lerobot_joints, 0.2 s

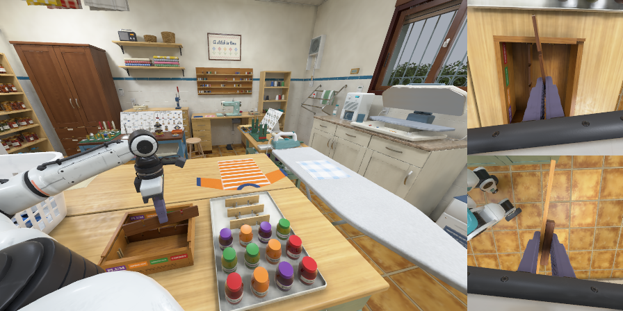R joints 146 65 -117 117 121 -102 4, 339 -300 295, 0 -1 -100, 73 -69 0, 19. L joints 105 115 -92 125 92 -103 -12, 234 497 145, 1 0 -100, -39 -92 0, 4. Torso joints 388. Base. Head 46 25. Camera 134 66 541, 63 65 -42, 72 -70 0
{"right_j1.pos": 146.1, "right_j2.pos": 64.5, "right_j3.pos": -116.7, "right_j4.pos": 117.4, "right_j5.pos": 121.2, "right_j6.pos": -102.2, "right_j7.pos": 4.0, "right_grip.pos": 15, "left_j1.pos": 105.1, "left_j2.pos": 114.9, "left_j3.pos": -91.6, "left_j4.pos": 125.2, "left_j5.pos": 91.7, "left_j6.pos": -103.1, "left_j7.pos": -12.3, "left_grip.pos": 3, "t1.pos": 387.9, "forward.pos": 0.0, "left.pos": 0.0, "turn_left.pos": 0.0, "pan.pos": 45.7, "tilt.pos": 24.6}

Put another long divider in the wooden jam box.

{"right_j1.pos": 146.2, "right_j2.pos": 64.3, "right_j3.pos": -116.6, "right_j4.pos": 117.1, "right_j5.pos": 121.4, "right_j6.pos": -102.4, "right_j7.pos": 3.9, "right_grip.pos": 0, "left_j1.pos": 96.6, "left_j2.pos": 121.5, "left_j3.pos": -84.9, "left_j4.pos": 127.3, "left_j5.pos": 93.8, "left_j6.pos": -100.8, "left_j7.pos": -15.7, "left_grip.pos": 0, "t1.pos": 387.2, "forward.pos": 0.0, "left.pos": 0.0, "turn_left.pos": 0.0, "pan.pos": 45.6, "tilt.pos": 24.7}
